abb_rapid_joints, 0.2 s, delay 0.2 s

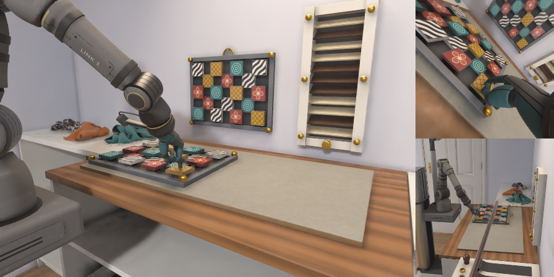R joints 35 2 -7 132 46 30 -79, 364 -182 51, -9 0 -100, 100 0 -9, 0, tips 28 66 79, 25 92 102, 5 34 54. Torso joints 478. Base. Camera -126 -616 270, 82 54 -21, 55 -84 -1
MoveAbsJ [34.9,2.2,-7.0,131.7,46.0,29.6,-79.3], vmax, fine, tool0;
g_MoveTo 0.0;
Set_thumb [27.6,66.0,79.0];
Set_index [24.6,92.3,101.5];
Set_middle [4.6,33.7,54.1];
Set_torso [478.0];
Set_base [0.0,0.0,0.0];

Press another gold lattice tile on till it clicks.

MoveAbsJ [34.6,1.0,-7.1,131.0,42.3,30.9,-75.4], vmax, fine, tool0;
Set_thumb [27.7,66.2,79.4];
Set_index [24.6,91.8,102.3];
Set_middle [4.6,33.3,54.4];
Set_base [-0.3,0.0,0.0];
